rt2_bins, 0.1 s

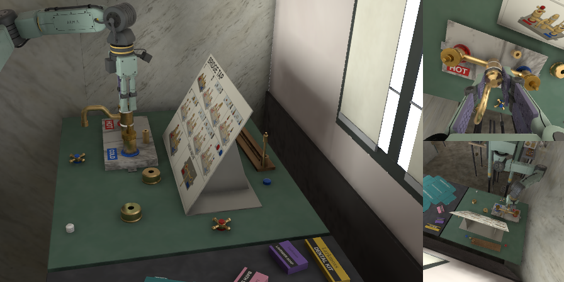R 586 193 896, 0 0 -100, 30 -95 0, 30. Base. Camera 503 -1125 1456, 22 86 -46, 97 -24 2

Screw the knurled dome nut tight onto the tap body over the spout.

0 128 129 128 128 128 89 212 128 128 128
